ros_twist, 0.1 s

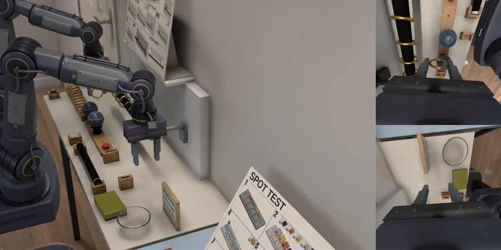R 392 -406 180, -1 0 -100, -100 -1 1, 50. L 383 140 163, -1 1 -100, -100 -1 1, 46. Base. Camera 32 -1609 954, 33 82 -47, 92 -38 -2

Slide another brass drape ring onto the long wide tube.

right_twist: {linear: {x: 0.000, y: 0.000, z: 0.000}, angular: {x: 0.00, y: 0.00, z: 0.00}}
right_gripper: {position: 0.050}
left_twist: {linear: {x: 0.011, y: -0.287, z: -0.012}, angular: {x: 0.00, y: 0.00, z: 0.00}}
left_gripper: {position: 0.040}
cmd_vel: {linear: {x: 0.000, y: 0.000}, angular: {z: 0.00}}
